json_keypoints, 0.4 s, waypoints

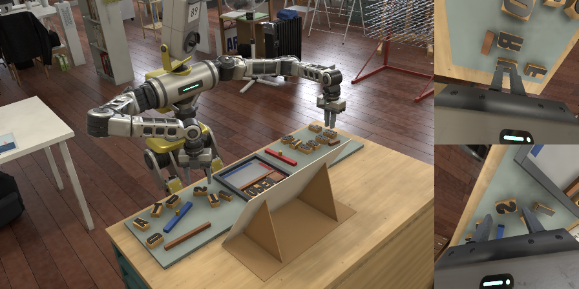R 392 -189 76, 1 0 -100, 67 74 0, 64. L 457 442 73, 0 -1 -100, -100 -3 0, 16. Base. Camera 1405 -774 904, -71 48 -51, 60 79 -10
{"right": {"points": [391.1, -188.1, 196.0, 363.8, -219.6, 75.9, 420.0, -157.6, 76.0]}, "left": {"points": [457.2, 443.3, 193.4, 439.7, 441.5, 73.4, 475.2, 442.6, 73.5]}, "base": [0.0, 0.0, 0.000]}

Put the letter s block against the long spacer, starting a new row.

{"right": {"points": [391.2, -188.3, 195.8, 363.9, -219.8, 75.8, 420.1, -157.8, 75.9]}, "left": {"points": [456.9, 450.6, 193.7, 439.4, 449.4, 73.7, 474.9, 450.5, 73.8]}, "base": [0.2, 0.0, 0.000]}
